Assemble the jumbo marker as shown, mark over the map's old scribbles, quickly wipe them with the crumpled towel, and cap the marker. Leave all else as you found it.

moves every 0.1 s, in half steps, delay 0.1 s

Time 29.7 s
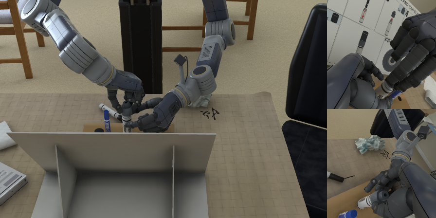C537 R475672477501600501583499556019t515529624i523562625m506564625r490543556l478542551e417627524 L477682476405531502501499600022t515479624i515428626m506456574r490460566l479461560e548669577

Lt500495500i500506500
R499504502 Lt500496500i500506500
Lt500496500i500505500
Lt500496500
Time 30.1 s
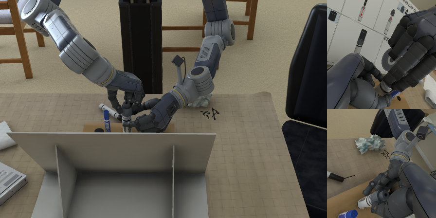C537 R475672477501600501583499556019t515529624i523562625m506564625r490543556l478542551e417627524 L476682476405531502501499600012t515473624i516435626m506456574r490460566l479461560e548669577

Lt500499500i500503499
Lt501489497i502514496m500500498r500500499l500500499
Lt502479493i504524491m500500497r500500497l501500497
Lt502479493m500500497
R496504503500502500500 Li503522492m500500497r500500497l501499497
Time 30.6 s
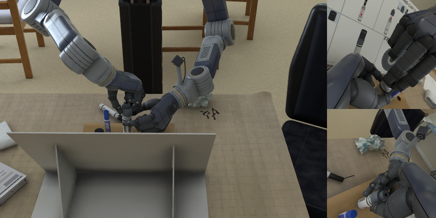C537 R475672477501600501583499556019t515529624i523562625m506564625r490543556l478542551e417627524 L476682476405531502501499600009t516470624i517437626m506456572r490460564l479461558e548669577

R498504504500512500500 Lt501482495i502520493m500500497r500500497l501500497
R498506504500546500500 Lt501484495i501519493m500500497r500500497l500500498
R498502504500582500500e431556544 Lt501486496i501517495m500500497r500500497l500500498
R498502504500600500500 Lt501488496i501514495m500500497r500500497l500500498
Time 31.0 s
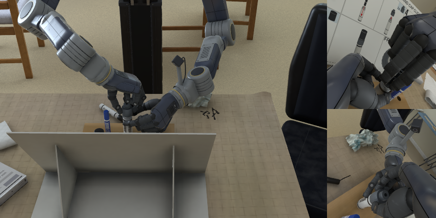C537 R475673477501600500594499535019t515529624i523562625m506564625r490543556l478542551e413631526 L476682476405531502501499600008t515470624i515438625m506456568r490460560l479461555e548669577

R498502504500604500500 Lt501490497i502513496m500500497l500499498
R499500502500604500500 Lt502492498i502510497m500500497r500499498l500499498
R502500501498604499500 Lt501492498m500500497
R502502501498604499500e496536536 Lm500499498l500499499
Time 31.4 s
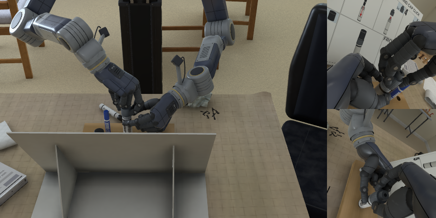C537 R475673477501600500592499460019t515529624i523562625m506564625r490543556l478542551e401643538 L476682476405531502501499600009t515471624i516437626m506456565r491460558l479459552e548669576

R500500500500602500500 Li501510497m500499498r499499499l500499499
R500500500500602500500
R500500500500604500500
R500500500499604502500 Lt501491498i501511497r500498499
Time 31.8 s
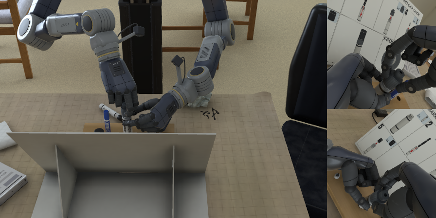C537 R475673477501600499538499408019t516529624i523562625m506564625r490543556l478542551e404650544 L476682476405531502501499600010t515471624i516437626m507455562r490459557l478458551e548669576

R501500498499602502500e570490470
R501500498499602502500
R498500499499602502500
R497500501499602502500
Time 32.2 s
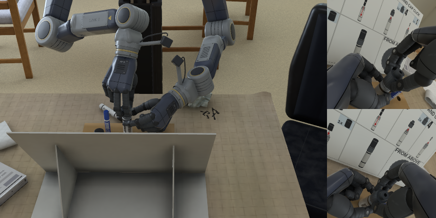C537 R476673476500600499463499407019t516529624i523562625m506564625r490543556l478542551e419650539 L476682476405531502501499600010t515471624i515437626m507455562r490457556l478458551e548669576

R497500501500598500500e585464473
R499500502500572500500 Lt501492498i501510497
R501500503500546500500e520452468 Lt501493498i501509497m500500501
R501500503500532500500t500514496i499494498m500492497e487418445
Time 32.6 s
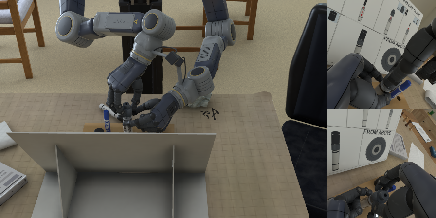C537 R476673476499600499414499449019t515529624i523562625m506564625r490543556l478542551e436640532 L476682476405531502501499600010t515472624i515438626m507455562r490457556l478458551e548669576

R496500500500532500500t500516496i499493498m500491497e487416449 Lt501491498
R493500501500532500500t500517495e502438468 Lt502488497i502512496
R496500503501532498500e512452479 Lt502485496i503516495
R499500502501524498500t501517495 Lt502484496
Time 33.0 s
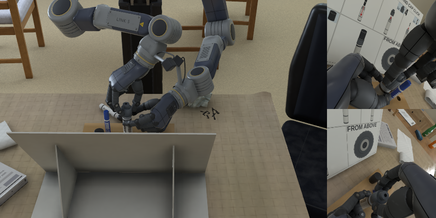C537 R475673476498600499404498471019t514528624i524561625m507564625r490543556l478542551e435626523 L476682476405531502501499600010t515471624i516438625m507455563r490457556l478458551e548669577

hold
Rt502515496i499495498
Lt501487496i501515495
Rt502514496m499492497 Lt501489497i501513496
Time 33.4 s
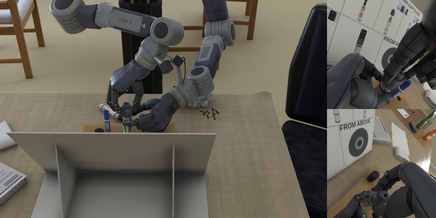C537 R475673476499600499403498476019t515528624i524561625m507564625r490543556l478542551e436625523 L476682476405531502501499600009t515471624i516438626m507455563r490457556l478458551e548669577

R499500502500498500500t500507499i500498500m500496499 Lt501490498i501511497
R499500502500496500500t499500500i500500501m500501500 Lt501491498
R498500504500494500500t499498500i500501500m501502500 Li502510497
R498500504500492500500t500498500i500503500m500503500 Lt501492498
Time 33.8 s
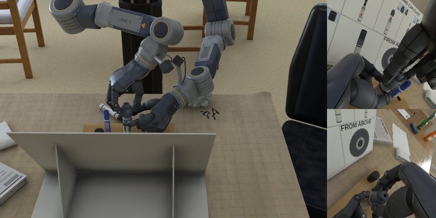C537 R475673476499600499404499474022t515527625i524562626m506565626r490543556l478542551e436625523 L476682476405531502501499600010t515471624i515437626m507455563r490457556l478458551e548669577

R498500504500464500500t500497500i500504500m500504500e467500495 Lt501493498i501508497
R499498502501422498500t500496500i500507500m500505500r500499502l500499502 Li501508498
R496498503501396498500t500496500r500499504l501498503e397504501 Lt501492498r500500501
R496498505501388498500i500504500r501497505l501498505 Lt501487497i501512497
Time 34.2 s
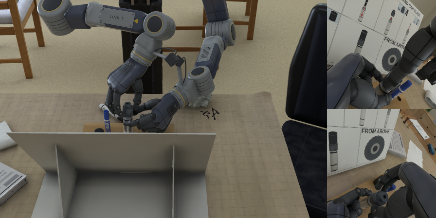C537 R476673476499600500422499438031t514522625i524568625m507570626r490542557l478541552e428625523 L476682476405531501501499600010t515472624i516438625m507455563r490457556l478458551e548669577

R497498505501386498500t500501500r500499506l500499503e387494518 Lt501486496i502514495
R500498504501386498500r500500504 Li502514496r500500499
R500498504500388500500r500501503l500500502e398488530 Lt501489497i502512496
R501500503500390500500r500500502e410478529 Li501511497
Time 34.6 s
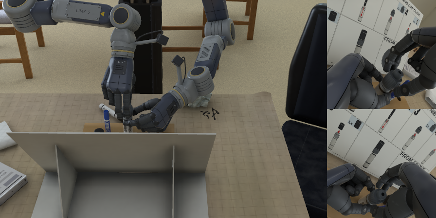C537 R475673477499600500506500400033t515523625i524570625m507571626r490541564l478540556e398624528 L476682476405531501501499600009t515471624i516438626m507455563r490457556l478458551e548669577

R500498500501398498500r500500502e429464521 Lt501490498
R498496499499412497500l500500502 Li502511497
R499496497499422497500r500500501 Lt501491498i502510497
R499496497501426498500 Lt501492498i501509498
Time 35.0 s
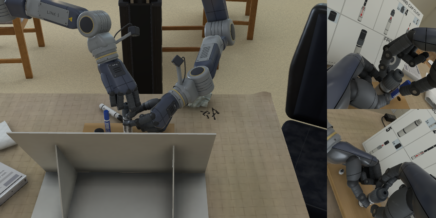C537 R475673477499600500563501423033t515523625i524570625m507571626r490541565l478539558e388619531 L476682476405531502501499600010t515471624i516438626m507455563r490457556l478458551e548669577

R501496498501426498500l501500501 Lt501493498i501508498
R500496500499426497500 Li501507498m500500501r500500501l500500501
R502498501501424498500 Lt501495499i501506498m500500502
R502500501500416500500e550506475 Lm500501503r500501502l501501502
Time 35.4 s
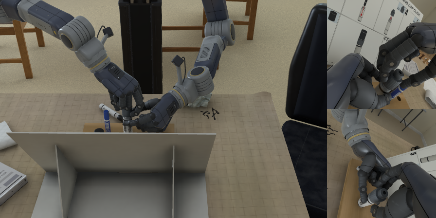C537 R475673476500600500597500475033t515523625i524570625m507571626r490541566l479539560e390621530 L476682476405531502501499600010t515472624i516438626m507455564r490457557l478458551e548669577

R501500503500410500500t500504500i500497500m500496500 Lt501492498i501508498
R500498500498402499500t500506500i500495500m500494500 Lt501489497i501511497m499500500
R501498503498398499500t500506500i500495500 Lt501487497i501512497m500499498r500499499l500499499
R503496504500430500500t500505500i500497500m500500499 Lt501488497
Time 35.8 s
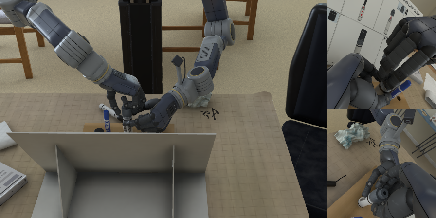C537 R475673476500600500589500545024t515528625i524567626m507566626r490541566l479539560e408619522 L476682476405531502501499600009t515471624i515438626m506456565r490458558l479459553e548669577

Rt501506498i499497499m499497498 Lt501490498i502511497r499499498
R496498503500500500500t502516495i499493498m499492497r500500497l500500498e504492495 Lt500492498i501509497m500500499l500500499
R495500502500510500500t502523491i498489496m499487495 Lt500494499i501507498
R496500503499544502500t502524491i498488496m500487495r500500497l501500497 Lt500495499i500505499m500500501r500501501l500500501
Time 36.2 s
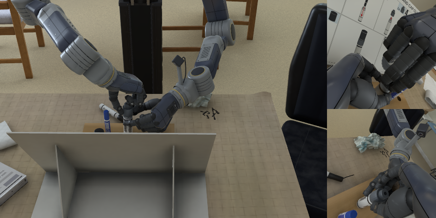C537 R475673476500600500585499553020t515531624i524565625m506566625r490541564l479539558e412617521 L476682476405531501501499600010t515471624i515438626m507455563r490457556l478458551e548669577

R499500502499582502500r500500497e413522533 Lm500501502r500501502l501501502
R496498503498598499500r500500497l501501498 Lm500501503
R498498504498594499500t502522492r500500497l500500498 Lt500497499i501505498m500501503r500501502l501501502
R499498502500588500500t502521492m499489496r500500497l500500498e446490525 Li501505499m500500503r500501503l500501502
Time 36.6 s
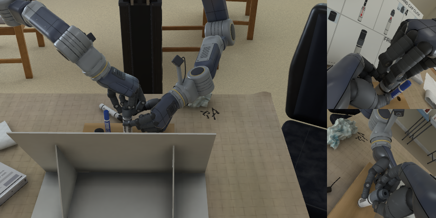C537 R475673476500600500600500498019t515531624i524565625m506565625r490540561l479540556e396620527 L476682476405531502501499600010t515471624i515437626m507456566r490458558l479459553e548669577

R502498501500582500500t502520493i499490497l500500498 Lt500498500i501504499m500500503r500501503l500501503
R501498503498576499500t501519493m500490496r500501497l500501498e475486510 Lt500495499i501508498m500500503
R501498503498574499500t501518493l500501498 Lt500493499i501511497m499500500r500500499l501499500
R501500503500576500500i498491497l500501498 Lt501494498i501510497m500499498r500499498l501499498
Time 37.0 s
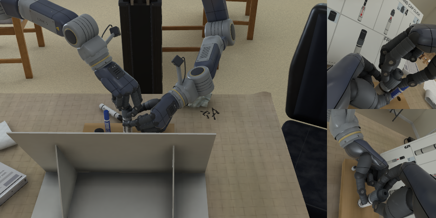C537 R475673477500600500577500437019t515531624i524565625m506565625r490541557l479541552e387617531 L476682476405531502501499600009t515471624i515437626m507457569r490459561l478460556e548669576

R499498502500576500500t501518494m499491497r499501499 Li501508498m500500497
R499498502500578500500t501519494m499490497l500501499 Lt500495499m500500498
R500498500500590500500 Lt500494499i501509498r500500499
R500498500500604500500t501520493i498490497m500490496r500502499e575516470 Lt500492498i501511497m500499499r500499498l500499499
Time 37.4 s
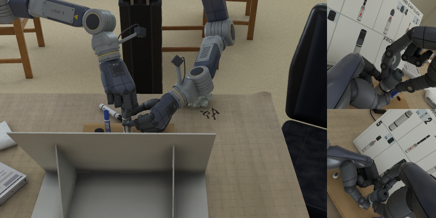C537 R475673477500600500536500407019t515531624i524564625m506565625r490542556l478542551e390619530 L476682476405531502502499600009t515471624i515437626m506456566r490458560l479460554e548669576

R500498500499612502500 Lt500493498i501510497m500499498l500499498
R500498500499614502500e609512469 Lt500495499i501508498
R499498502499614502500 Lt500497499i501507498m500501500l501500500
R499498502499614502500e614506485 Lm500501502r500501501l500501501
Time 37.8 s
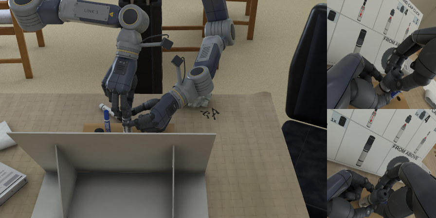C537 R475673476501600500455500411019t515530624i523564625m506564624r490543556l478542551e409623524 L476682476405531502502499600010t515471624i515437626m507455565r490458558l478459552e548669576

R499498502500614500500 Lr500501502l500501502
R498498504500610500500 Lt500495499i501508498m500500502
R497500505501572503500i499492498m500492497e565490503 Lt500493498i501510497m500500501
Lt501491498i502511497m500499499r500499499l500499499
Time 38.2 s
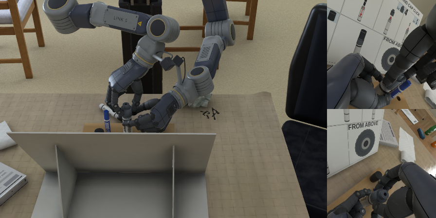C537 R476673476500600500404500471019t514530624i523564625m506564624r490543556l478542551e432624522 L476682476405531502502499600010t515472624i515437626m507456567r490459560l478460554e548669576

R495498502500504500500 Li501510497m500500497r500499498l501499498
Lm500500497r500499497
Rt501516495i499494498m500493498 Lm500499498l500499498
R499498502500496500500t500506498i500498499m500497499
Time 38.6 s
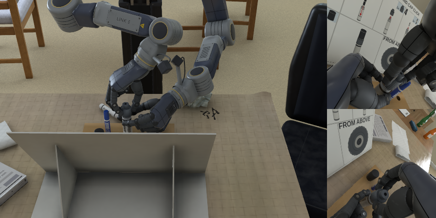C537 R475673477500600500403500476019t514530624i523564625m506565625r490543556l478542551e435623522 L475682476405531502502499600009t515471624i515438626m507456564r490457557l479459552e548669577

R499498502500494500500t500499500i500501500m500501500
R497498501500492500500t500498500i500502500m500502500
R497498501500488500500t500498500i500504500m500504500 Lt500492498i501509497
R497498501500452500500t500498500i500504500m500504500
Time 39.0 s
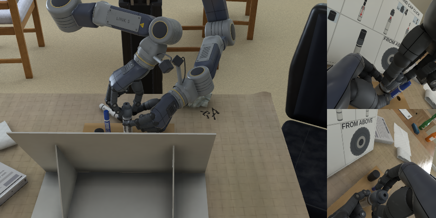C537 R475673476500600500404500471024t514526624i524565625m506566625r490543556l478542551e434623522 L476682476405531502502499600010t515471624i515438626m507455564r490457557l478458551e548669577

R499498502498410499500t500498500e416504499
R498500504501390498500m500501500 Lt501489497i502510497
R496500505501386498500e388494510 Lt501487497i502512497
R498500504500386500500t499501499 Lm500500499
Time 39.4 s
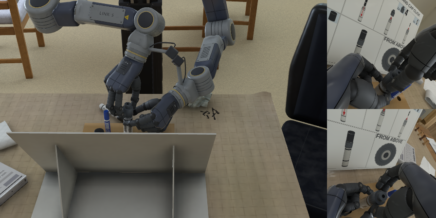C537 R475673476500600501442500419031t515523624i524569625m506569625r490543556l478542551e419623522 L476682476405531501501499600010t515471624i516438625m507455564r490457557l478458551e548669577

R501498503500386500500e392486525 Li502513496r500499499
R501498503501386498500t500499500i500501500r500499502l500499501 Lt501490497i502511496
R501498503501390498500m500501500r500498506l501498505e414472529 Lt501493499i501508498
R501498503499402497500t501499501i500501501r500498504l500498504e436464522 Lt500494498i500506498m500500501r500500501
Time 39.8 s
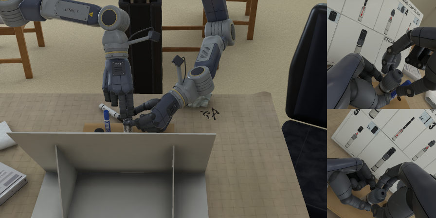C537 R475674477499600501532501405031t514523624i524569625m506569625r490542558l478541553e393619528 L476682476405531502501499600010t515471624i516438625m507455563r490457556l478458551e548669577

R499496502499416497500i500501501r500498506l501498504 Lt501492498i501508498l501501501
R499496502499424497500r500499505l501498503 Lt501493498i501507498
R502496501499428497500 Lt501491498i501508498r500501500
R503498499499428497500l500500502 Lt501490498i501510497
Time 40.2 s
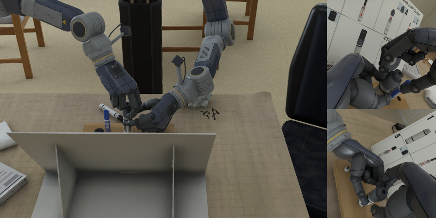C537 R475674477499600500575501434032t515523625i524571626m506570625r490540564l479538557e387615530 L476682476405531502501499600010t515471624i516438626m507455564r490457557l479459552e548669577

R500498500501428498500m500501501r500500501 Lr499500499l500499499
R500498500500424500500r500500501 Lm500500499
R501498503500416500500l500501501e550510475 Lt501491498
R501500503500410500500t500505500i500494500m500496500 Lt501492498i501509498
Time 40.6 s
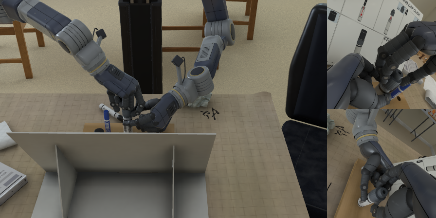C537 R475673476499600500599501484033t515523625i524571626m506571626r490540566l478538559e390619530 L476682476405531502501499600010t515471624i515438626m507455563r490457556l478458551e548669577

R502498501498402499500t500506500m500494500 Li501508498
R503498504500400500500i500498500m500494500e610474458 Lt501493498i501507498m500500501
R501498503500434500500t500501499i500497499m500499499 Lt501494499i501507498m500501502r500500501l500501501
R501496503500478500500t501506498i499495498m500497498r500500499 Lt501495499i501505499m500501503r500501502l501501502
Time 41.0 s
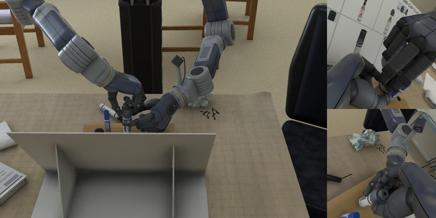C537 R475673476500600500584500554024t515528625i524567626m506566626r490540566l478539559e411616521 L476682476405531502501499600010t515472624i515438626m507455563r489457556l478458551e548669577

R496498503500502500500t501515495i499490497m500493496r500500497l501500497 Lt500494499i501506499
R495498502500512500500t502521493i498488496m500490496
R496500503499546502500t502522493i498488497r500500497 Li500505499m500500501r500500501
R499500502499586502500t502522492i498487496m500490496r500500497l501500498e410520534 Lt500497499i500504499m500500502r500500502l500501501
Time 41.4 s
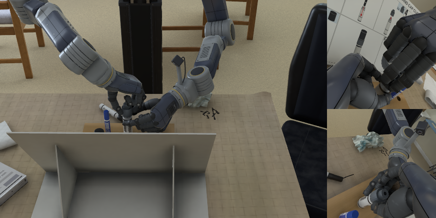C537 R475673476500600500588500548020t515530623i524565625m506565624r490540563l479539557e410616521 L476682476405531501501499600010t515472624i516438626m507456566r490458558l479459553e548669577

R498498504498598499500t503525491i498486496m500488496l501501498 Li500504499m500500503r500501502l500501502
R498498504498594499500t504527489i498485495m499487495r500500497l500500498e426500533 Lt500498500i500504499m499500503r500501503l500501503
R499498502498588499500l500500498 Li500503499m499500503
R499498502498580499500t504525491i498486496m499489496r500501497l500500498 Lt500499500m500500503r500500502l501500502
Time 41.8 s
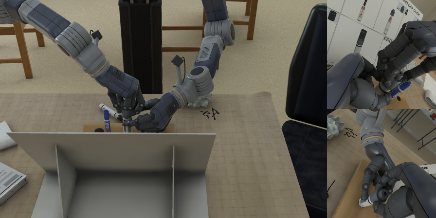C537 R475674476499600500598501480019t514531623i524564625m506565624r490540560l479540554e392619528 L476682476405531502501499600010t515472624i515437626m506456569r490459561l478460556e548669577

R501498503499574497500t504522492i498487496m500490496l500501498 Lr500500502l501500502
R501498503501572498500t504520493i498488496r500501498l500501498 Lm500500502
R501498503502572501500t503518494i498489496m500492497 Lr500501502
R501498503500574500500t502517494r499501498l500501499 Lt500498499i501505499
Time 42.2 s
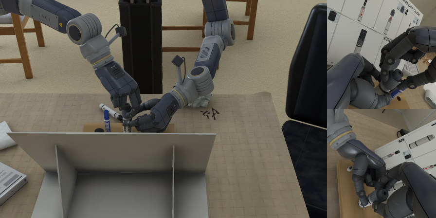C537 R475674477500600500573500431019t515531624i524564625m506565624r490541557l479541552e386614530 L476682476405531502501499600011t515472625i515436626m506456572r490459564l479460558e548669576

R502498501500576500500t502516495i498490497m500493498 Lt500496499i501506498r500500499
R500498500499588502500r500501499 Lm500500499l500500499
R500498500499602502500t503518494i498489497m500493497r500501499 Lt500493499i501508498m500500498r500499498l500500498
R500498500500610500500e591520469 Lt501490498i502512497m500500497r500500497l500500498
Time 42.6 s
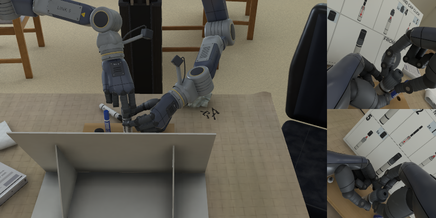C537 R475674477500600501519501402019t515530624i524564625m506565625r490542556l478541551e393616527 L476682476405531502501499600010t515471624i515437626m506456571r490459563l479460557e548669576

R500498500499614502500 Lt501489497i502514496m500500497l501499498
R499498502499614502500e613510475 Lt500492498i501512497m500500497r500500497l501499498
R499500502499614502500 Lt500494498i501510497m500500497r500499497l501499498
R497498501499614502500 Lt500496499i501508498m500500497l500500498
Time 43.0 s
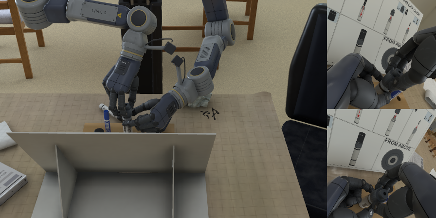C537 R475674476501600500431500428019t515530624i524564625m506564624r490543556l478541551e420621521 L476682476405531502501499600009t515470624i515437626m506456567r490459559l479459554e548669576

R498498504502612501500e606500501 Lt500497499i501507498
R497500505502576501500 Lt499498499m500500501r500499500
R498498504499530502500 Li500506498r500500502l500500501
R496498503t502518494i498491497m500494498 Lt500495499i501507498m500500502l500500502
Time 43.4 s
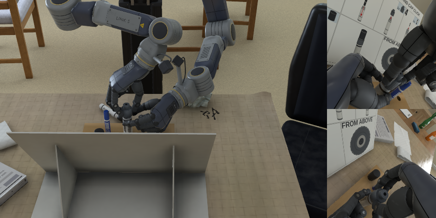C537 R476674477500600500403500476019t515530624i524564625m506564624r490543556l478541551e435621522 L476682476405531502502499600010t515472624i516437626m507456567r490458559l478459553e548669576

Lt500491498i501509497r500500501l500500501
Rt502515495i499492497m500495498 Lt501487497i502513496m500500498r500499498l500500499
R497498501500496500500t501507498i500497499m500498499 Li502514496l500499498
R497498501500494500500t501500500i500501500m500501500 Lm500500497r500499497
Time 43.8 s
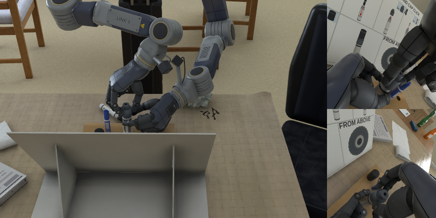C537 R475674477500600500403500475020t515529624i524564625m506564624r490543556l478541551e435621522 L476682476405531502502499600009t515471624i516438626m507456566r490458559l478459554e548669577

R497498501500494500500t500499500i500502500m500502500 Lt501489497i502513496m500499498l500499498
R497498501500490500500t500498500i500504500m500503500 Lt500491498i501511497m500499498
R497498501500456500500t500497500i500504500m500504500 Lt501492498i501510497r499499499
R499500502500414500500i500504500m500502500e421498497 Lt501493498i501509497
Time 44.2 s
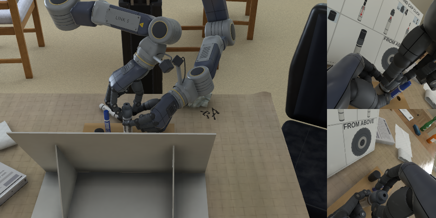C537 R475674476500600500406500467027t515525624i524567625m506567624r490543556l478541551e434621522 L476682476405531502501499600009t515471624i516438626m507455563r490457557l478458551e548669577

R498500504501392498500m500501500 Lt501494499i501507498
R497498505501386498500t500500499e389490508 Lt500494499m500500501r500501501l501501501
R498498504500386500500t500501499 Lt500491498i501508498
R498498504500386500500e392484525
